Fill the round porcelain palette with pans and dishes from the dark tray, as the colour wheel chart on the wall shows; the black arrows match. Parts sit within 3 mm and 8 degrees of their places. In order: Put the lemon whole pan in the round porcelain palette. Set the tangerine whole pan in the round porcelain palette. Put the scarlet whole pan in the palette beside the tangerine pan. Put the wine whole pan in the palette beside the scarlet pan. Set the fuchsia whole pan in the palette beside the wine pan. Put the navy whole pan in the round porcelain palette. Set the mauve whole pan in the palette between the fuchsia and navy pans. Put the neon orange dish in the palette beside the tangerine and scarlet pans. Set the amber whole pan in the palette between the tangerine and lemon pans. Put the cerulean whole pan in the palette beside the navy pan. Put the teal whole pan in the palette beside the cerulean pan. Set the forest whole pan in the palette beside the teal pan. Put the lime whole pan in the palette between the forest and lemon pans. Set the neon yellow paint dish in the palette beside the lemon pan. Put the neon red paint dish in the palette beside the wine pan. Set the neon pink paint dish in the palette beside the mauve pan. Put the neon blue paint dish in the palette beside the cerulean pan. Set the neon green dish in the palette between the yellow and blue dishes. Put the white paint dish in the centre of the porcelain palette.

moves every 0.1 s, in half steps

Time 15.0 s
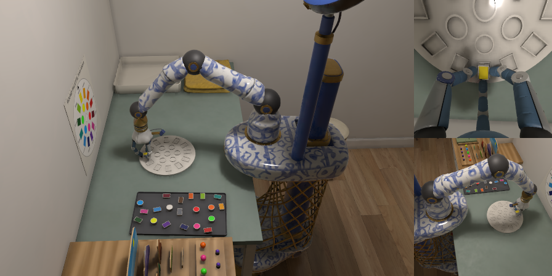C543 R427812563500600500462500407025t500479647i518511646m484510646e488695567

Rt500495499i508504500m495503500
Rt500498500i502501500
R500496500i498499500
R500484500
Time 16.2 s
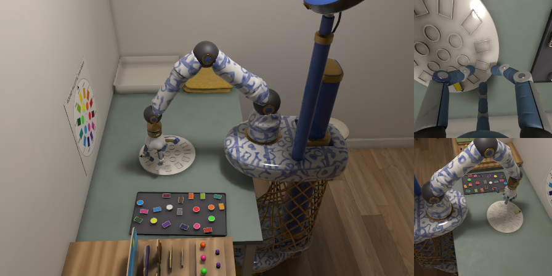C543 R447802541499600500442500418034t500474647i522513646m479512646e499679555

R574498419501520497500
R574500419499520498500
R572502420499520498500
R572504420500520500500
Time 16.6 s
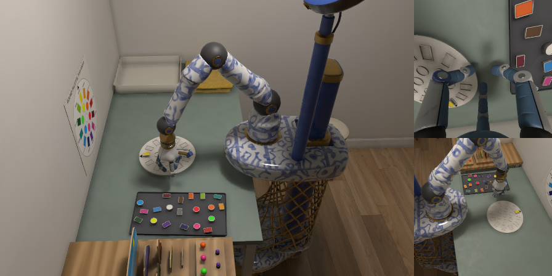C543 R462802524500600500431500428034t500474647i522513646m479512646e506674543

R574506419500520500500
R572510420499520498500
R568514425499520498500
R558518435499520498500
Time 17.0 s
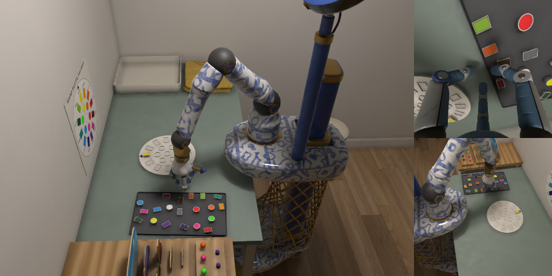C543 R477804507500600501421500439034t500474647i522513646m479512646e513672531

R546518451500520500500
R529518470500514500500
R515516482499508498500
R505510493499504498500
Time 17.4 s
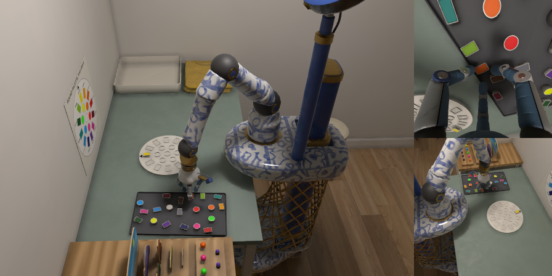C543 R482808501501600501415501447034t500474647i522513646m479512646e515674524

hold
hold
R502512499
R503526498
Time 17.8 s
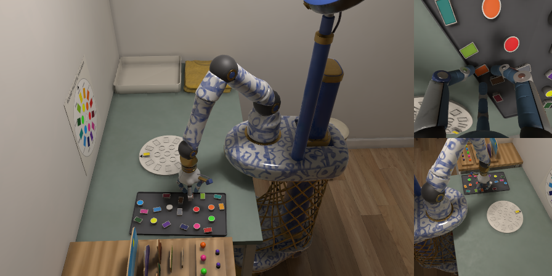C543 R482809501501600500415501447034t500474647i522513646m479512646e514675523

R501528497
R500520500t500503500i498499500m502499500
R500512500t500505500i496498500m504498500
R500508500t500505500
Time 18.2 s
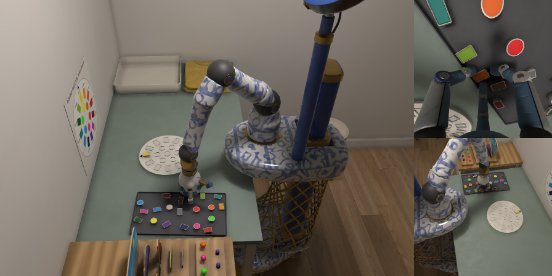C543 R483814501501600500415501447029t500478647i520512646m481511646e512678521

Rt500505500i496498500m504498500
Rt500505500i496498500m504497500
R501498502t500505500i496498500
Rt500500499i496498500m499500500
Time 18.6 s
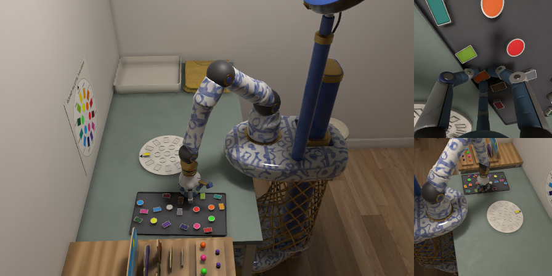C543 R483814501501600500415501447022t500482647i516509646m483510647e512678521

Rt500499499i496498500
R500500500t500502499i500499500m502498499
Rt500507498i496497497m507496497
hold
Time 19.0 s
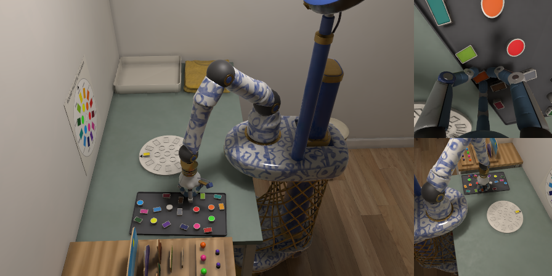C543 R483814501501600500415501447019t500483646i514508646m483510647e512678521

R500498500i496498498
R500488500m506495497
R499474503
R490464519500494500500
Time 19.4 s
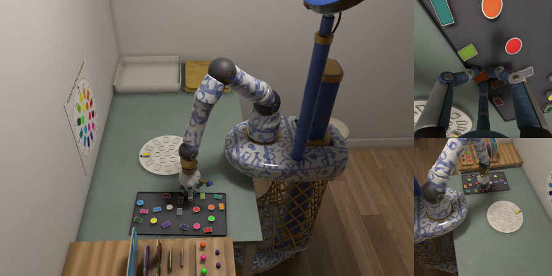C543 R482811501500600500416501446019t500483646i514508646m484511647e513677522

R477458541500488500500
R464464566498484501500i496498498
R456472585500482500500
R450480595500480500500t500505498i495498498m506494497
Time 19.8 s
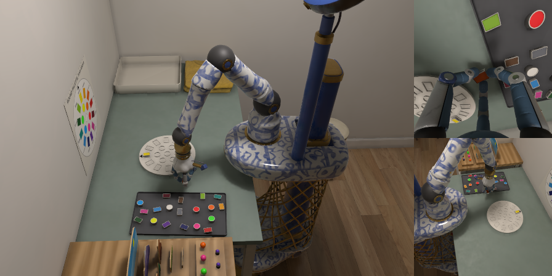C543 R475804516500600500423500436019t500483646i514508646m484511647e512672534

R447484597500480500500t500506498m507494497
R447488597500482500500i495497498
R449492596501482502500
R449494596501482502500m508494496
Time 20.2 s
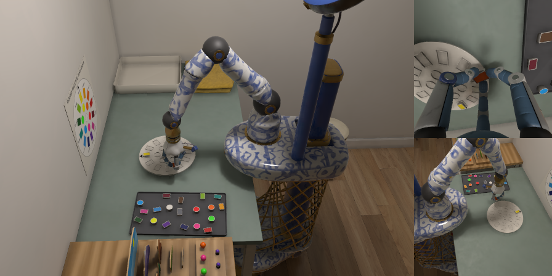C543 R464802536500600499432499426019t500483647i513508646m484510647e508671549

R450496598502482499500
R448498599502482499500
R447500597501482502500
R449502596501482502500
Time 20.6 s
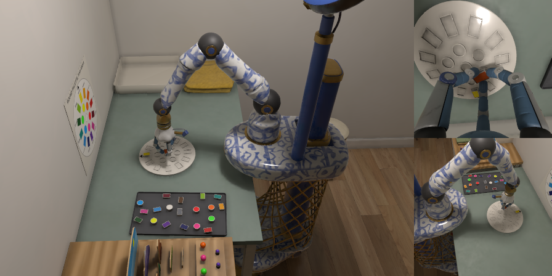C543 R454801555500600500442500419019t500483647i513508646m484510647e503674562

R449504596501482502500
R449508596501482502500
R451512592501482502500
R458516579501482502500
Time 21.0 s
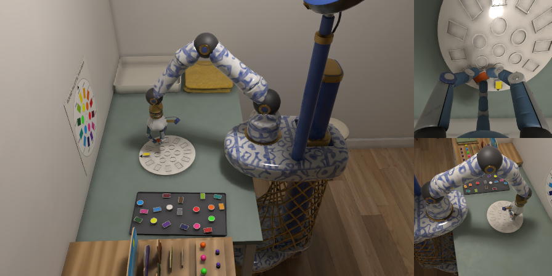C543 R443803577500600500454500411019t500483647i513508646m484510647e499680574

R466520565500482500500
R479522540500488500500
R491522517501494502500t500507497i495499498
R498514504
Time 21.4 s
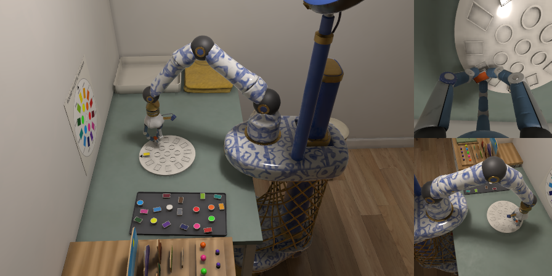C543 R439808584500600499461500408019t500483647i513508646m484510647e496687581

hold
hold
hold
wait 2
R503508498500498500500
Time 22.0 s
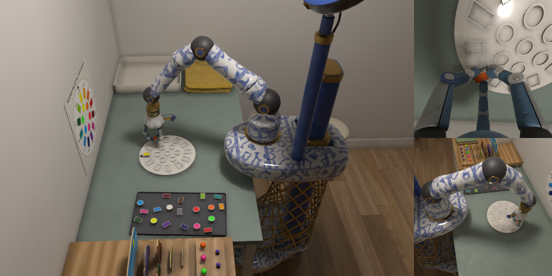C543 R439808584500600500462500408019t500484647i513509646m484510647e496687581

R506518499500496500500
R504518500
R500512500t500505498i497498499m506496498
R500508500t500502499i499499499m502499499
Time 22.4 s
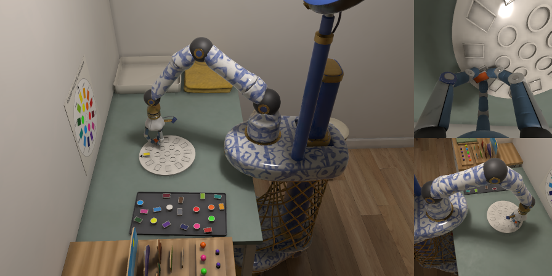C543 R440811584500600500463500407019t500484647i513509646m484511647e495688581

R500506500t500499500i501500500m499500500
Rt500498500i501501500m499500500
Rt500498500i502501500m498500500
Rt500498500i502501500m498501500
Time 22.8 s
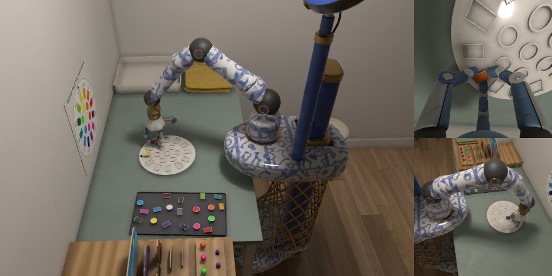C543 R440812584500600500463500407023t500481647i515510646m482512647e494689581

Rt500494500i505503500m495503499
Rt500494500i506503501m496502500
Rm498500500
Ri503501500
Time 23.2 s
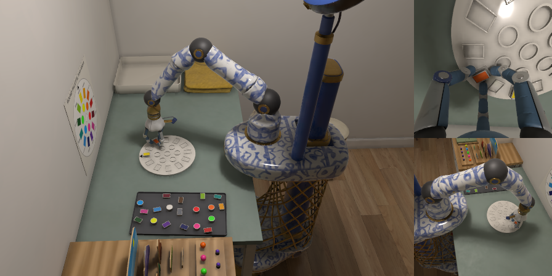C543 R440812584500600500463500407033t500475647i520513647m478513647e494689581

R500496500i502500500
R500484500
R505472493500502500500e511480487
R516466472500510500500
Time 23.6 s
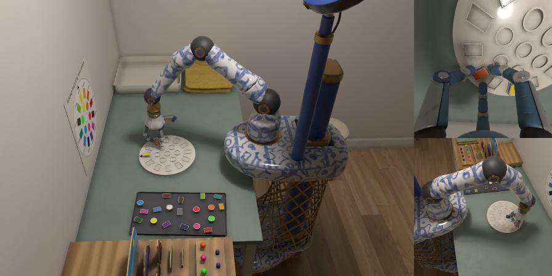C543 R440808583500600500462500408034t500475647i521512647m478512647e495687580

R530466448500516500500t500497500i503502500m497502500
R545474426500520500500t500491500i508505500m492505500
R553482410499522498500t500486500i512507500m488507500
R556488404499524498500t500483500i515509500m485509500
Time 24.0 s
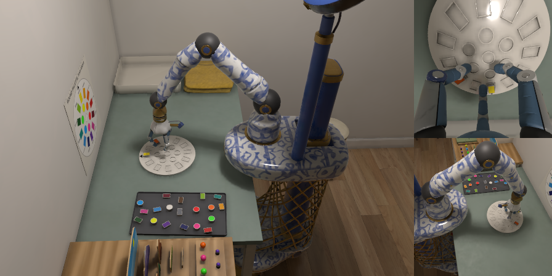C543 R449803567499600500448499414053t500465647i530517647m470517647e500678570

R556492404499524498500t500482500i516509500m484509500
R556492404499522498500t500486500i513508500m487507500
R556494404499522498500
R557496406500522500500
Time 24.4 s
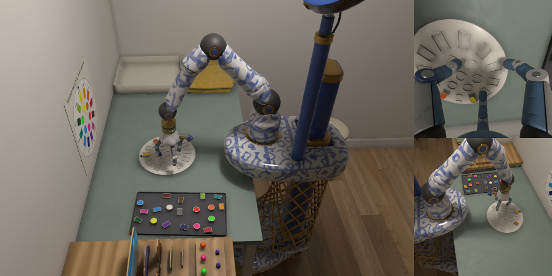C543 R461802546499600500434500424086t500449647i544526647m456525647e506672557

R556498404499522498500i502501500
R556498404499522498500
R558498403499522498500
R558498403500522500500
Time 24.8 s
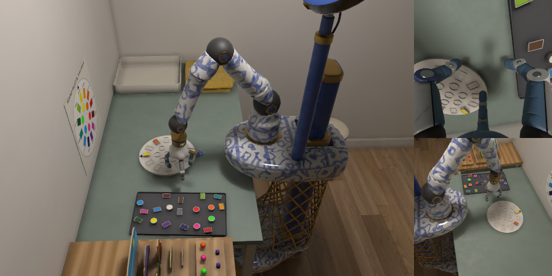C543 R473802526500600500423500436087t500448647i545526647m455525647e511669543

R557500406499524498500
R557502406499524498500
R556504404499522498500
R558504403500522500500
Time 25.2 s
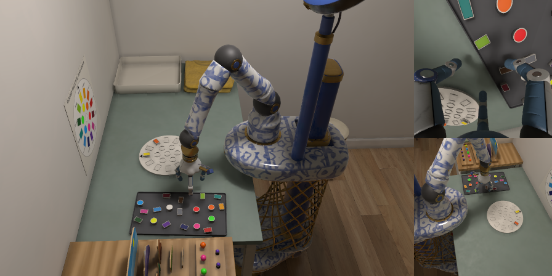C543 R483802508500600500414500448088t500448647i545526647m455525647e518669530

R556506404500522500500
R556506404497522499500
R556508404497522499500
R557510406499522498500
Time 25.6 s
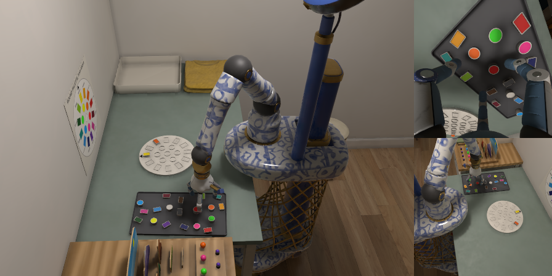C543 R495804487500600500407500463088t500448647i545526647m455525647e526671517

R554512409500522500500
R545514422498524501500
R536516438497522499500
R523516459497516499500
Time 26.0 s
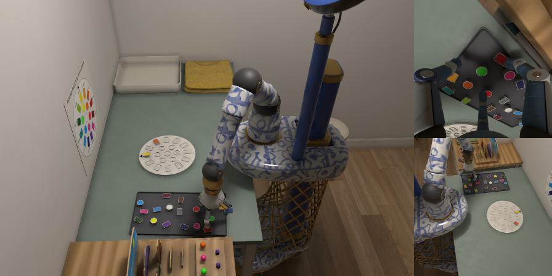C543 R505807469500600500402500481088t500448647i545526647m455525647e533676506

R512514477500510500500
R507506492
hold
hold
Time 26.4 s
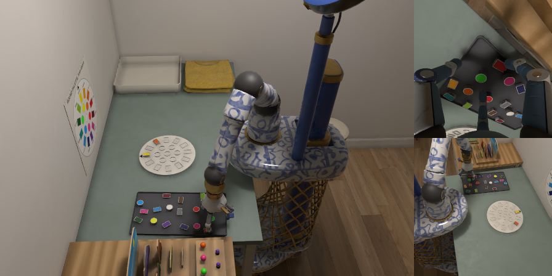C543 R506808468500600501401500484088t500448647i545526647m455525647e534678503

R500500500
R499504498
R497512499
R496518500
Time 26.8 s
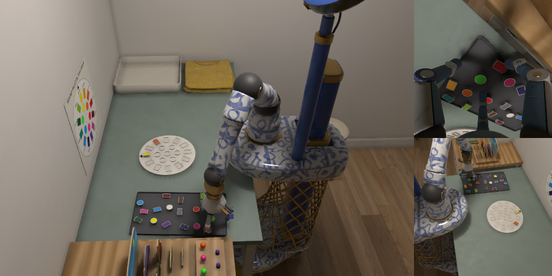C543 R506810467500600500401500484088t500448647i545526647m455525647e533679503

R496516500
R498512501
R499508503
R499506503
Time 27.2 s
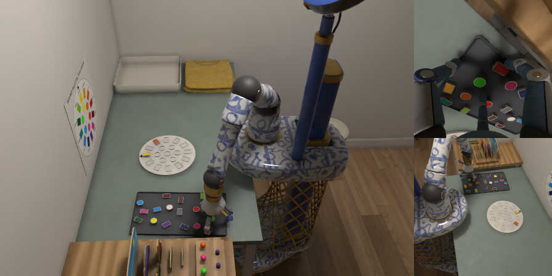C543 R505813468500600501401500483088t500448647i545526647m455525647e532681502

R499502510
R496500518
R496498521
R496500521
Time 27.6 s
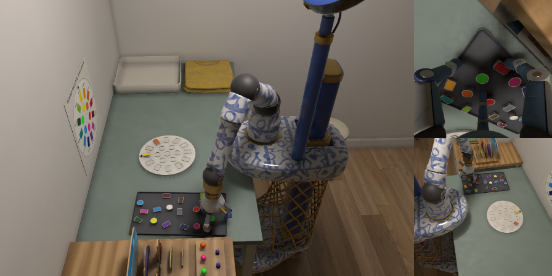C543 R505813471500600500401500483088t500448647i545526647m455525647e531680503

R496500521
R496496518
R498488508
R496484493t500503500i497498500m503498500
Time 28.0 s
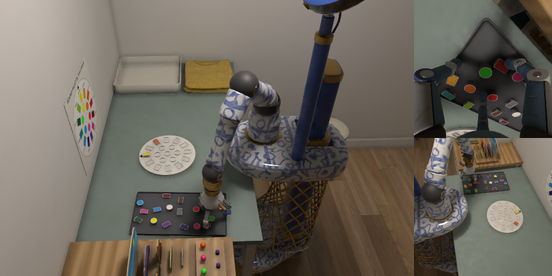C543 R504811474500600500401500483088t500448647i545526647m455525647e531678505

R486484471t500509500i492495500m508496500
R481490458497500499500t500512500i490494500m510494500
R484494463t500512500i490494500m510494500
R489496476t500512500i489494500m511494500
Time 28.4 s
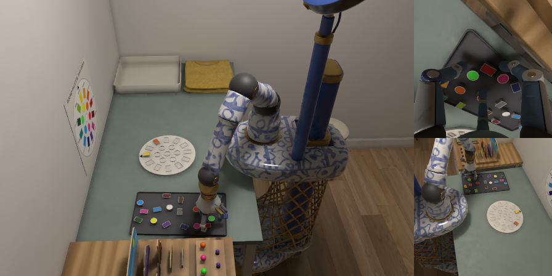C543 R501809466500600499401500483064t500461647i535520647m465520647e530680504

R496498489t500513500i489494500m511494500
Rt500513500i489494500m512494500
Rt500503499i497498499m504498499
Rt500502499i499499499m502499499
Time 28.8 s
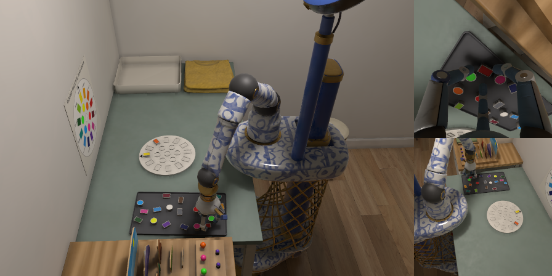C543 R500809465500600499401500483041t500472647i525515646m476514647e530680503

Rt500502500i496498500m503498500
Rt500506499i495497499m506497499
Rt500507498i492495498m508495497
Rt500501500i499499500m501499500
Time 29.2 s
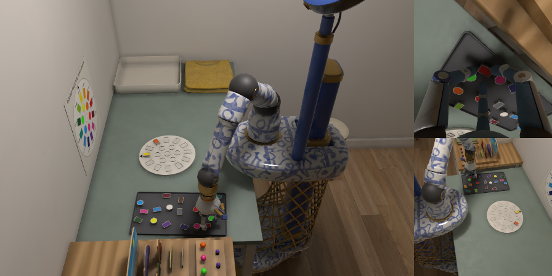C543 R500809466500600499401500483029t500478645i520512645m481511645e530680503

Ri500500501
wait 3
Rt500499500
hold
hold
R499510498500506500500
R498522497500510500500
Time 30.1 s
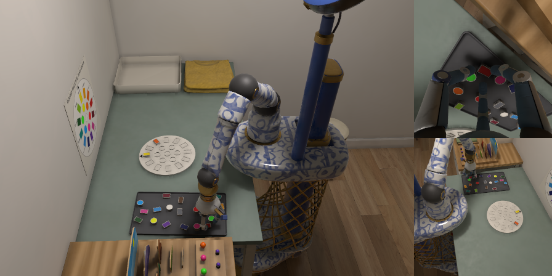C543 R500810465500600499401500485034t500475646i521512647m479512647e530681503

R498524497
R499516498t500502500i498499500m502499500
R500510500t500505500i496498500m504498500
R500506500
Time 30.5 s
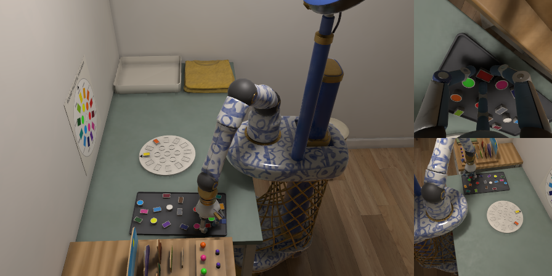C543 R500814465500600499401500488032t500476646i521512647m480512647e529684501

Rt500505500i496497500m504497500
Rt500505500i496497500m504497500
Rt500505500i496497500m505497500
Rt500501500i498500499m502499499
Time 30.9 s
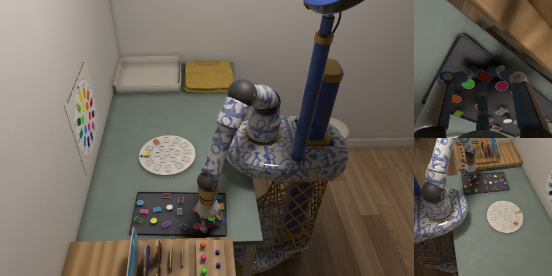C543 R500814465500600499401500488022t500481647i517509647m483509647e529684501

Rt500503498i494497497m506497497
Rt500505497i492496496m508496496
hold
hold
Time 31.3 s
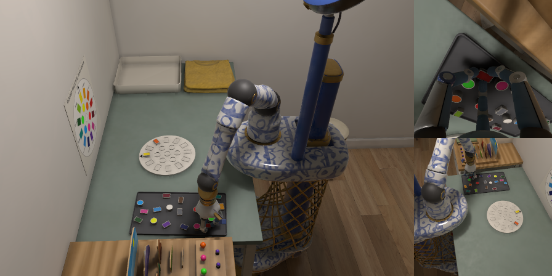C543 R500814465500600499401500488020t500482646i516509647m484509647e529684501

R500488500
R498474504500502500500
R490462524500512500500
R481460548500524500500
